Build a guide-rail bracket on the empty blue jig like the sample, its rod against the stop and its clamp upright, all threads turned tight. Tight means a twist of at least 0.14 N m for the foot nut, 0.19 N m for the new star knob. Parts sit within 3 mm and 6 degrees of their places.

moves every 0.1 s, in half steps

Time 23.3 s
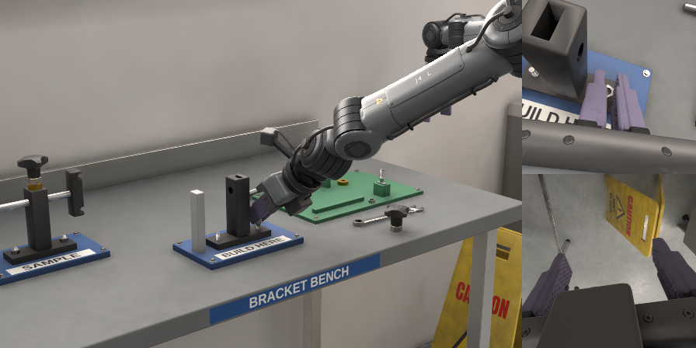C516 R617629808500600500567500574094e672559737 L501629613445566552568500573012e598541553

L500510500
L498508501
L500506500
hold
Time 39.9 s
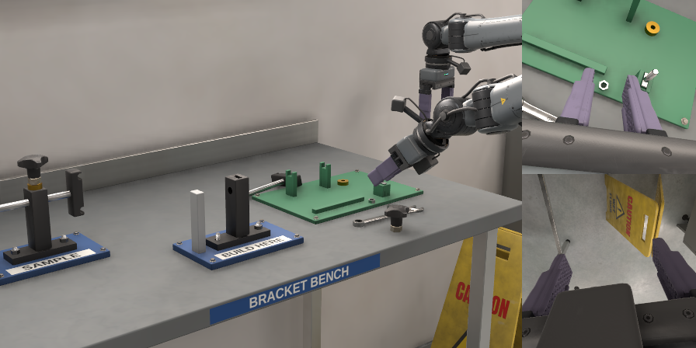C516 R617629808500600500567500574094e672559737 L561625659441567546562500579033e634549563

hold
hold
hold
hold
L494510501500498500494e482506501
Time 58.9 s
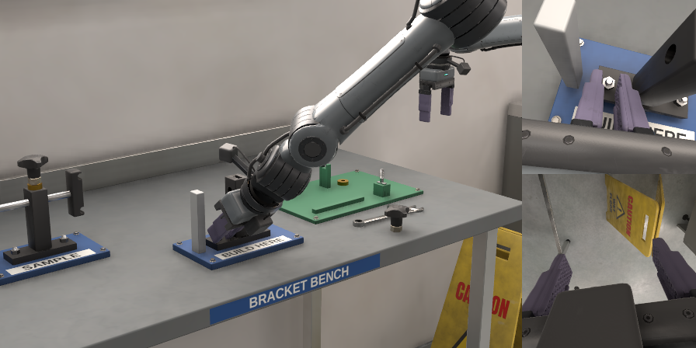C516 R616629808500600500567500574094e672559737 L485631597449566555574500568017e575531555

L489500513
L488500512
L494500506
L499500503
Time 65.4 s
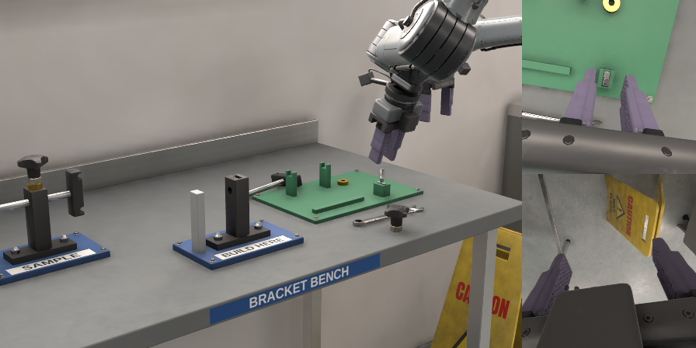C516 R616629808500600500567500574094e672559737 L564620673479594525578500562029e571546576

L498542501497502499500
L497536499
L498526501
L500516500e506504499
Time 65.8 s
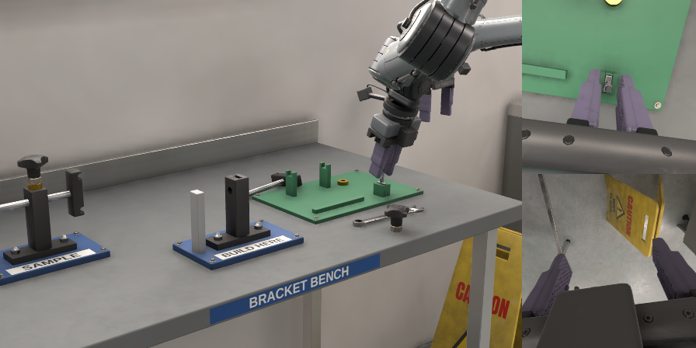C516 R616629808500600500567500574094e672559737 L564627673480595525579501561021e571547577

L500508500
L500504500
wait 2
L500500500500500500479
hold
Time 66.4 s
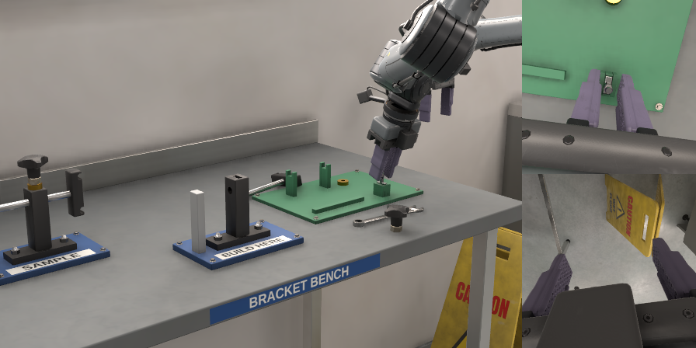C516 R616629808500600500567500574094e672559737 L564628673480595525579501561021e572547577

hold
hold
hold
hold
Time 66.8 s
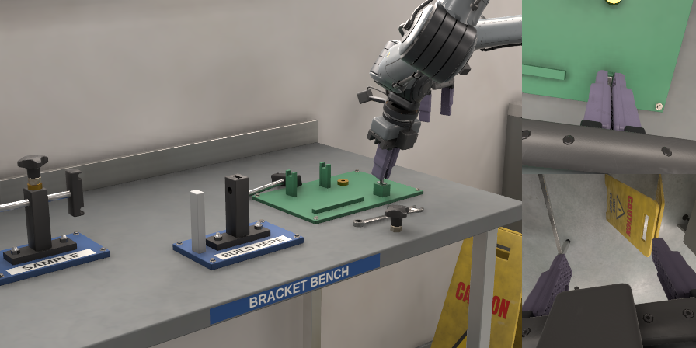C516 R616629808500600500567500574094e672559737 L564628673480595525579501561006e572547577

hold
hold
L500472500
L498442497
L483418484500500500500
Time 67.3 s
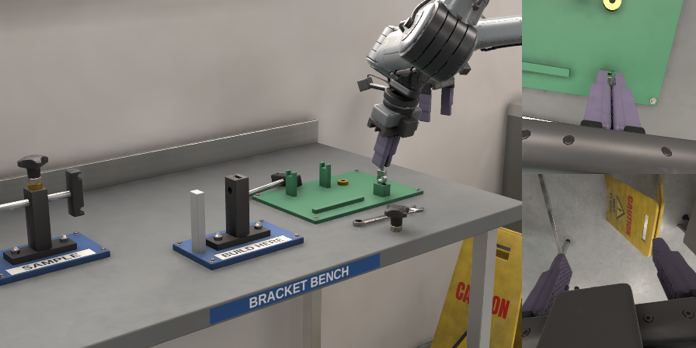C516 R617629808500600500567500574094e672559737 L563620672480595525579501561006e571547576

L466408467
L440414443
L422430426
L414444416500498500500
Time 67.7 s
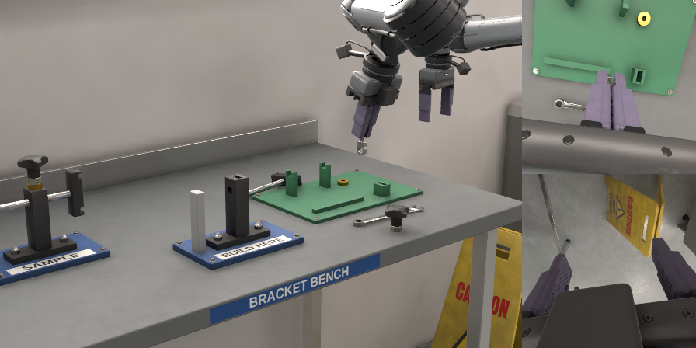C516 R616629808500600500567500574094e672559737 L550602659479595525579501562006e565536569

L410456414e475386424
L408464413e479374431
L409470415e477360446
L428478436501500502500e475374471
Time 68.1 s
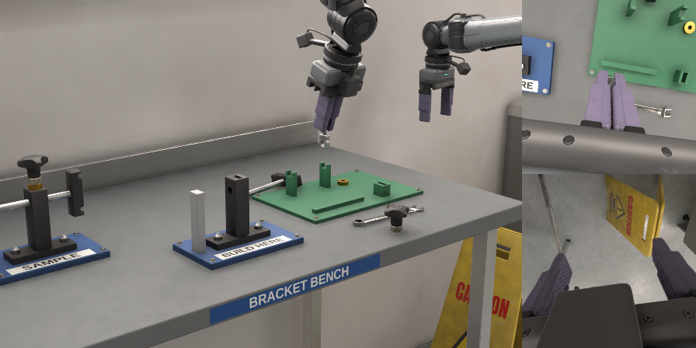C516 R616629808500600500567500574094e672559737 L530595641479594525578501562006e559508554

L452488459e481410488
L465494472503500501500e514486484
L464492468e541536475
L462494457e545544475
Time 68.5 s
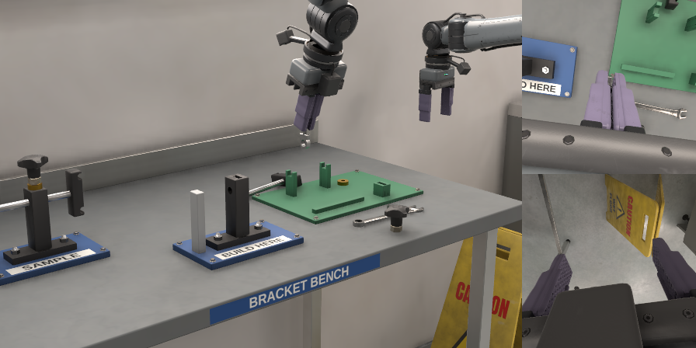C516 R617629808500600500567500574094e672559737 L522593633479594527578500562006e561502550

L439490441e538534482
L415488421
L404492411
L407498412
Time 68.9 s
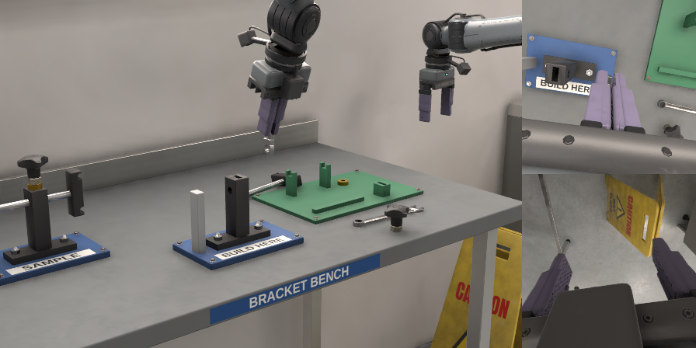C516 R616629808500600500567500574094e672559737 L504591616479594527578500562006e568506547

L420506427
L438512444
L464510468499498503500
L488504488
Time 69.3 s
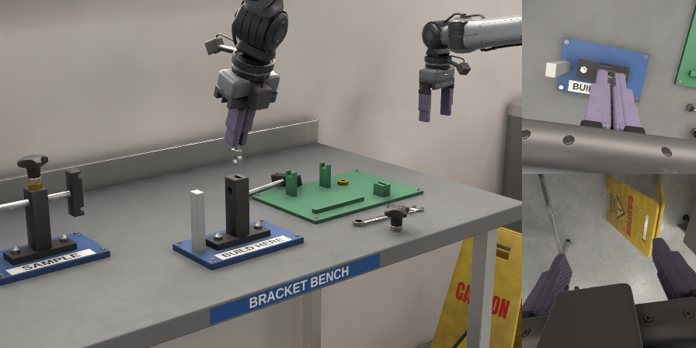C516 R616629808500600500567500574094e672559737 L492593606478594527578500563006e565504548

hold
hold
L501504502
L500510500
